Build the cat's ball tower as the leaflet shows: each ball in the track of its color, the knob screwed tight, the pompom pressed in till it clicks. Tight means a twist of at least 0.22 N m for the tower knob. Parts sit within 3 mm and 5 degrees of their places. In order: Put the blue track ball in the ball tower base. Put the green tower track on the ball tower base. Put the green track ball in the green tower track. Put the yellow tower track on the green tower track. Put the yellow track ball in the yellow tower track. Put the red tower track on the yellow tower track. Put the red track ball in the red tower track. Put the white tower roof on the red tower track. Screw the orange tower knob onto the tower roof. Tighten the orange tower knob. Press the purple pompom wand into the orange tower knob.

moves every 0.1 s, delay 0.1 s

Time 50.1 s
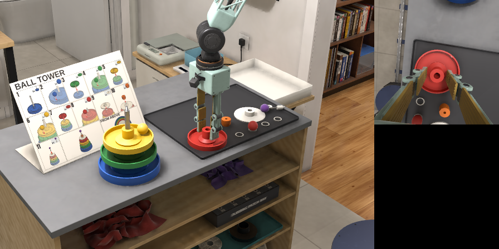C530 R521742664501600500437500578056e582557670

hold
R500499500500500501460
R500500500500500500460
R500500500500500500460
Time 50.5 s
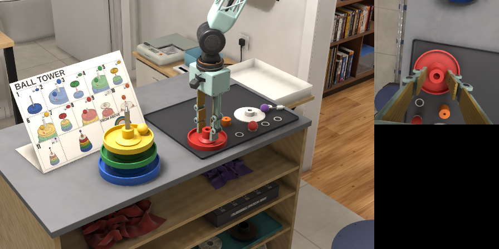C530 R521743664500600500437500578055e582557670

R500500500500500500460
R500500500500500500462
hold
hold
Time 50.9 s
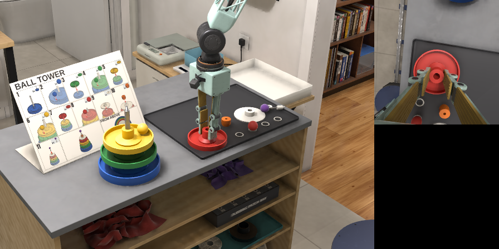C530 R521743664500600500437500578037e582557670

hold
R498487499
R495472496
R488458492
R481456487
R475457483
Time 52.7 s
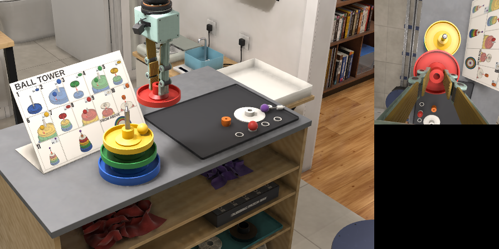C530 R479686636501600500437500578037e585556657

R455500470
R461504475
R471504481
R484503490
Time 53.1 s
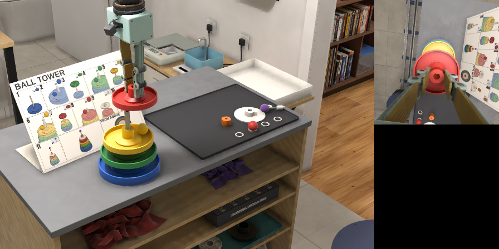C530 R461684624502600501437501578037e573576650

R493502496
hold
hold
R501509499
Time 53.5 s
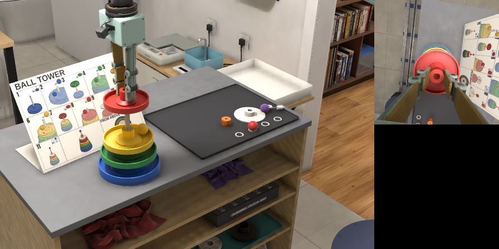C530 R457684622500600500437500578037e570581649

R501519499
R500525500
R500525500
R500529500
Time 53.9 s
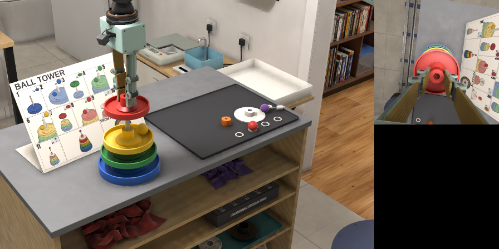C530 R457691621501600500437500578037e570582648

R500535500
R500532500
R500522500500500501519
R500509500
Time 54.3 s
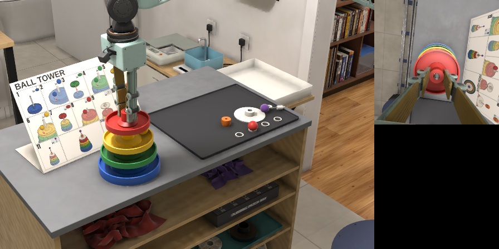C530 R457704621501600500437500578037e567587648

hold
hold
hold
hold
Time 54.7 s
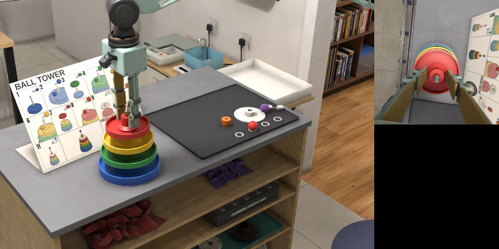C530 R457706621500600500437500578056e567587648

hold
hold
R508492507
R519486515
R532485524
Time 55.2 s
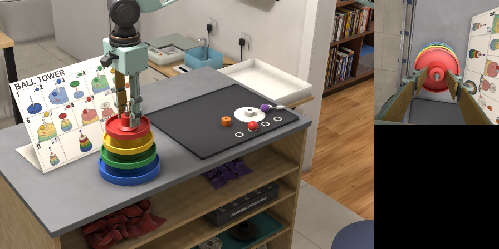C530 R459705623500600500437500578056e568585648

R540493530
R546502532
R548506531
R548511527
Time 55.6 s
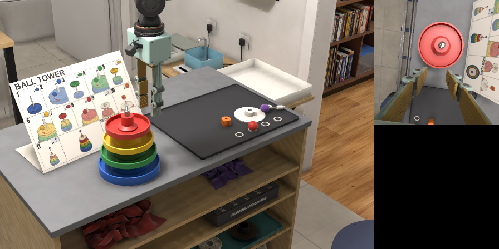C530 R476703635498600500437499578056e578565655

R547514526
R547515526
R547516526
R548516526
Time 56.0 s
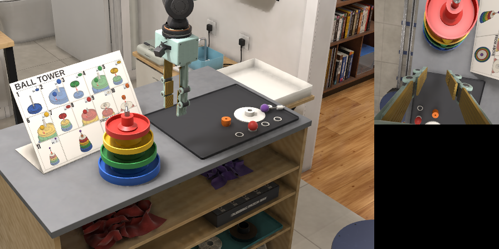C530 R496709646498600499437499578056e587552661

R548515526
R547515526
R547516525
R547516526
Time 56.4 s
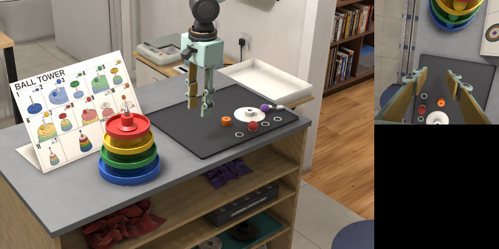C530 R515715657498600499437499578056e594543667

R547515526
R547515526
R548516525
R547516525
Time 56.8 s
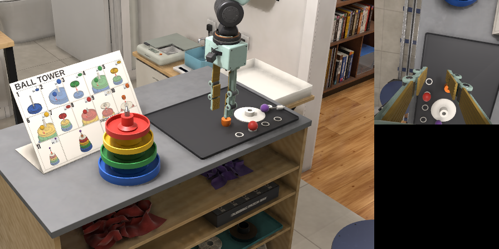C530 R535722668498600499437499578056e599538673

R547515525
R546517526
R544519524
R535521518
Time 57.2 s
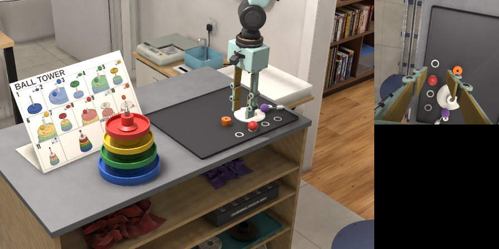C530 R555729679498600499437499578056e601535679

R522521512
R510514506
hold
hold
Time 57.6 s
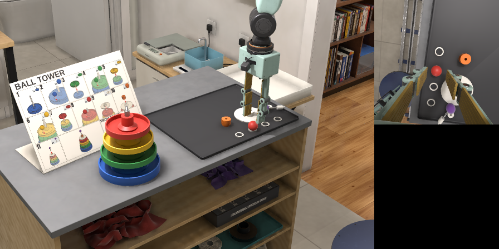C530 R563736683499600500437500578056e598538683

hold
hold
hold
R500509500
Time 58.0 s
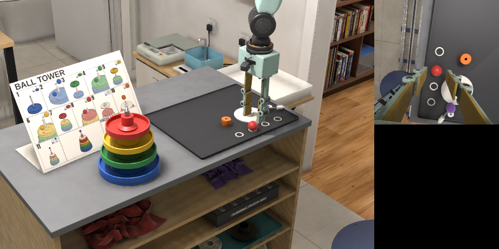C530 R563736683500600500437500578056e598538683

R500518500
R500523500
R501519500
R501511500
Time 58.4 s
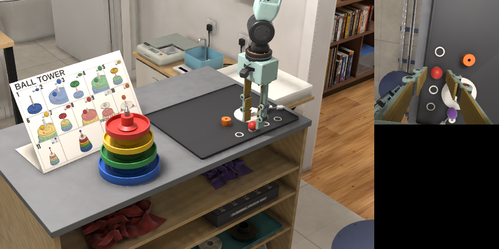C530 R563743683500600500437500578056e593543683

hold
hold
R500499500500500500460
R500500500500500500460
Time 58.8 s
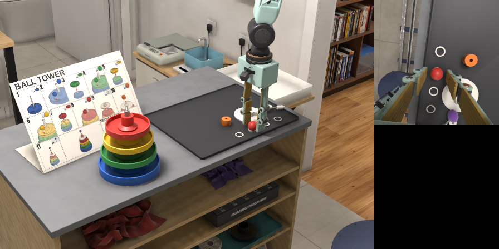C530 R563745683500600500437500578056e591545683

R500500500500500500460
hold
R500500500500500500460
R500500500500500500490
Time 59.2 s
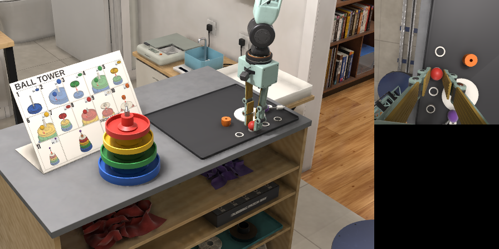C530 R563745683500600500437500578034e591545683

R500500500500500500490
R500500500500500500490
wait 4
R497487498
R492474496
R482465490
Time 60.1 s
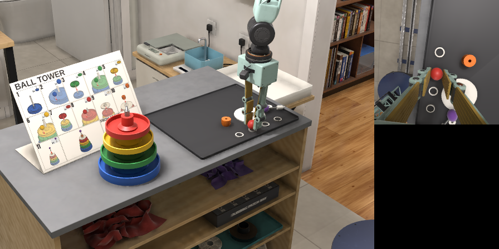C530 R562741683500600500437500578034e592544683

R470467484
R461472478
R457476475
R454481475
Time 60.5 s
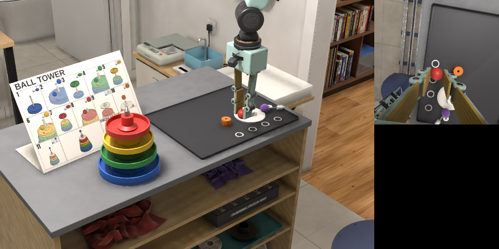C530 R550728676501600501438500578034e600537678

R454483474
R454483474
R455483474
R455483475
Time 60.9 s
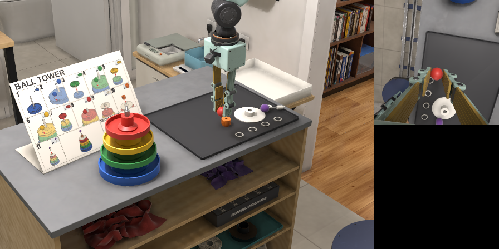C530 R531720665501600501437500578034e598539672

R454484475
R454484475
R454483475
R454483475
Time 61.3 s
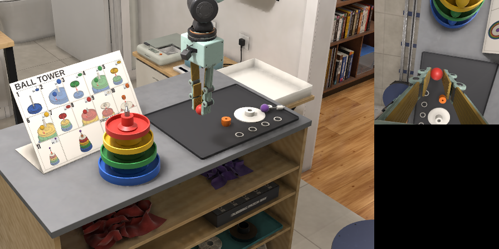C530 R512713655501600501437500578034e594544666

R455483474
R455484475
R454484475
R455484475
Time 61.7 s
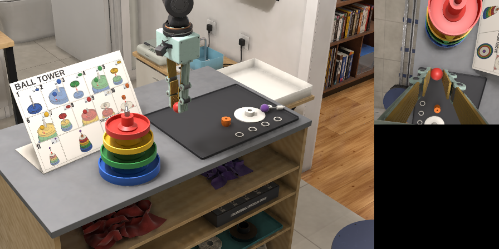C530 R494706644502600501437500578034e588551661

R454484474
R454485474
R456488476
R464497480
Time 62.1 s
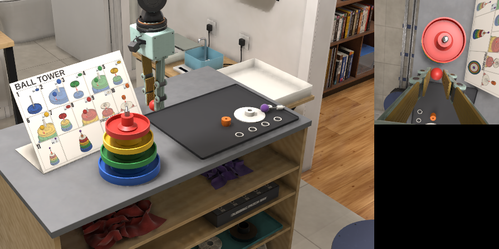C530 R475698634502600501437500578034e580563655

R474506486
R486508492
hold
hold
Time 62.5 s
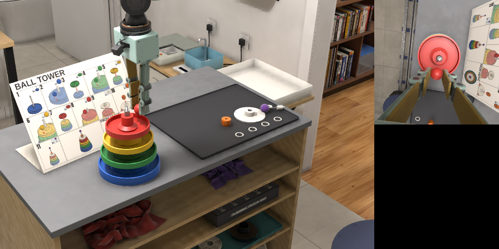C530 R466700628501600501437500578034e574574652

hold
hold
R500508501
R500516501
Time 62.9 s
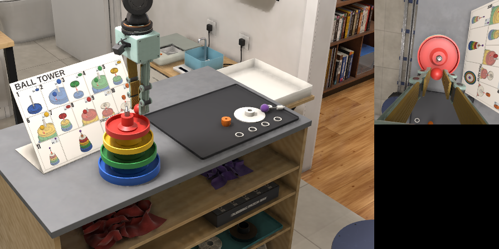C530 R466699628500600500437500578034e574572652

R499520500
R500516500500500500514
R500508500
R500504500
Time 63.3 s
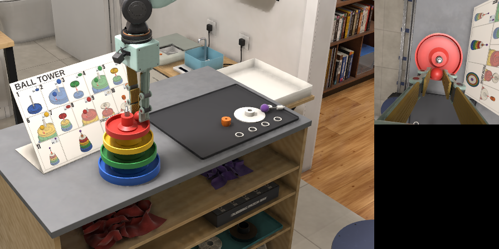C530 R466706629500600500437500578034e572576652

hold
hold
hold
hold
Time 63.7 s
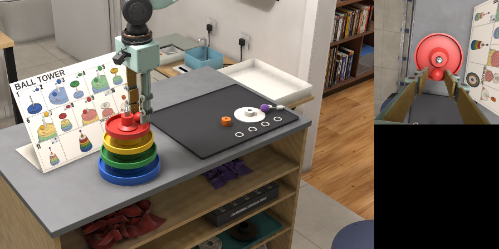C530 R466707629500600500437500578048e572576652

hold
hold
R506488505500500500508
R515479512
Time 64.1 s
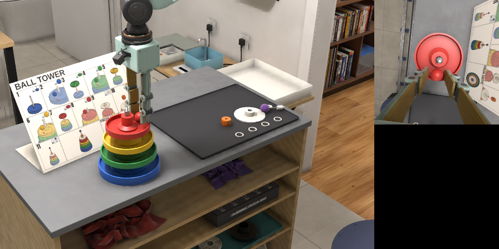C530 R466707629500600500437500578048e572576652

R528481524
R538496532
R543510536
R544513537
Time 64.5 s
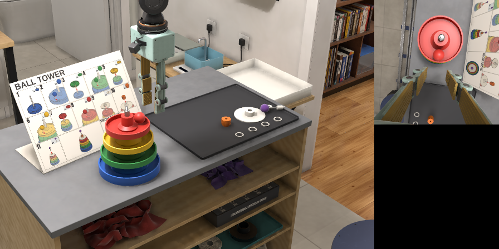C530 R479702639499600500437499578056e580562657

R544514537
R544515537
R543514536
R543515536
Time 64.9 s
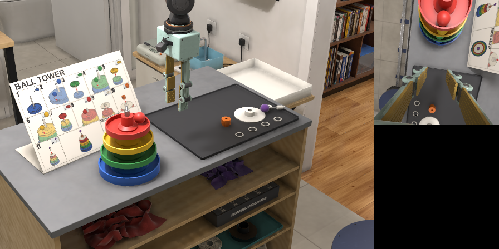C530 R497708654498600499437499578056e588550666

R543515536
R544516537
R543516537
R543515537
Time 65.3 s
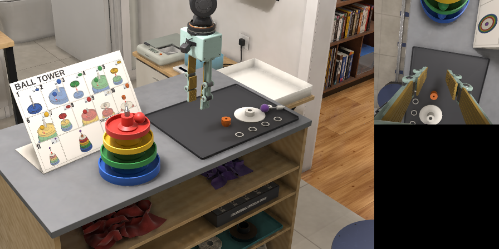C530 R515715670498600499437499578056e594543674

R543515536
R543515536
R543516536
R543515536
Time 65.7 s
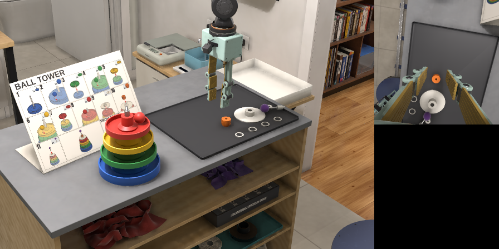C530 R533722685499600499437500578056e598539683

R543515536
R543515536
R542517536
R540519535
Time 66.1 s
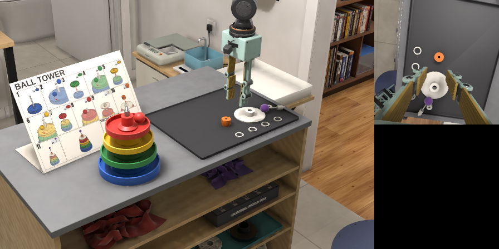C530 R550728700499600499437500578056e601536694

R532521527
R521521517
R510514507
hold
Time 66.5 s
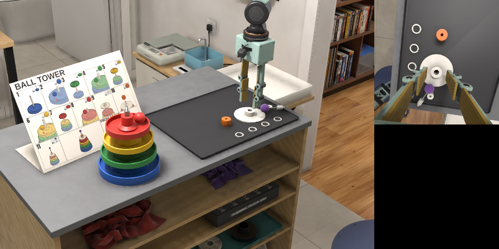C530 R562736710499600499437500578056e599539704

R500500500
hold
R500502501
R500510500
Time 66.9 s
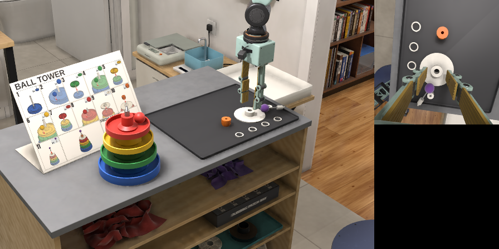C530 R562737710500600500437500578056e598540704

R500518500
R499522500
R500520500
R500512500
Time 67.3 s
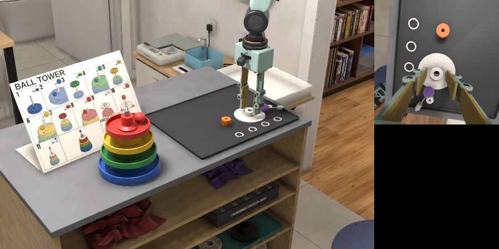C530 R562744710500600500437500578056e594545704

hold
hold
R500500500500500500460
R500501500500500500460
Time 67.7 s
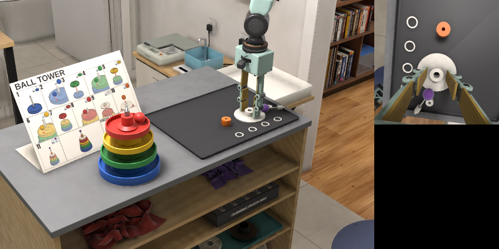C530 R562746710500600500437500578056e592547705

R500500500500500500460
R500500500500500500460
R500500500500500500490
R500500500500500500490
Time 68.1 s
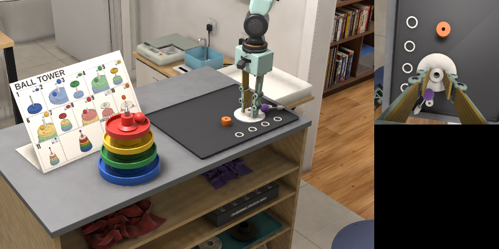C530 R562746710500600500437500578036e592547705

R500500500500500500490
hold
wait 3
R495499498
R491497496
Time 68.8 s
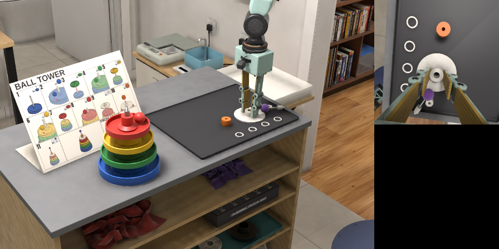C530 R562746710500600500437500578036e592547705

R490491495
R491484495
R488472491
R483463486
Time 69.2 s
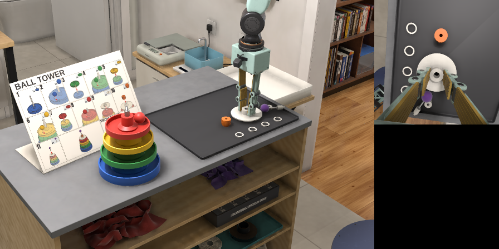C530 R559743709500600500437500578036e593545702

R474463477
R465469471
R460476467
R459477465
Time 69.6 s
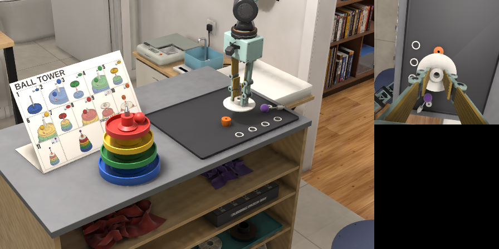C530 R549728700500600501438500578036e600538694

R460478465
R460478465
R460478466
R460478466
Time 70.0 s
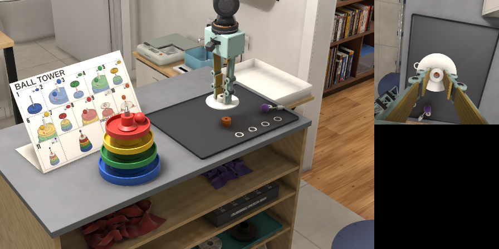C530 R532719686501600501437500578036e599538684

R459478466
R459477465
R459478466
R460479466
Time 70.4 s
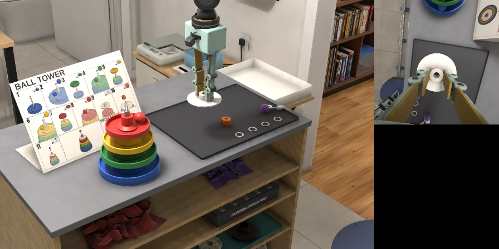C530 R515709671501600501437500578036e597540676

R460479466
R460478466
R459478466
R459479466
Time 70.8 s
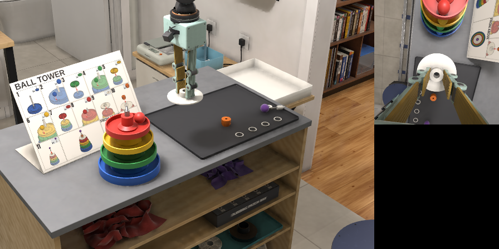C530 R499699657502600501437500578036e592545668

R459479465
R459481465499500502500
R457485465
R456490464
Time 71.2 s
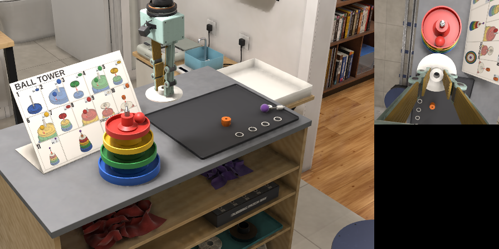C530 R483690643502600501438500578036e586554660

R455496463
R457500464
R463503470
R471504477
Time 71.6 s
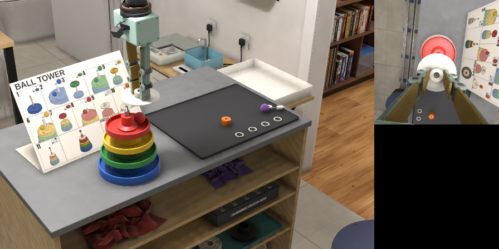C530 R465686628502600501437501578036e575572652

R483504488
hold
hold
hold
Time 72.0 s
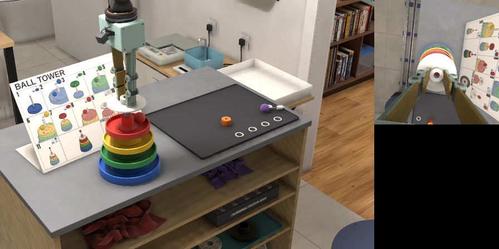C530 R457688621501600501437500578036e570582648

R500508500
R500517499
R499521499
R499518500
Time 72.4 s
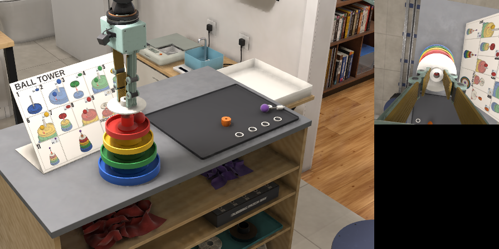C530 R457691621500600500437500578036e570582648

R500514500
R500513500500500500519
R500508500
hold
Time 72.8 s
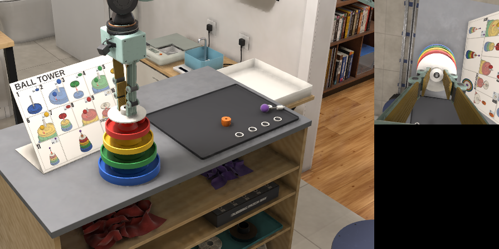C530 R457697621500600500437500578037e568585648

hold
hold
hold
hold
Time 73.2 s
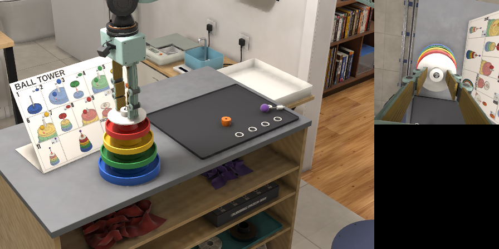C530 R457698621500600500437500578056e568585648

R506488505500497500500
R513478511500493500500
R526481522500490501500
R537498531500489500500
R543513537500489499500
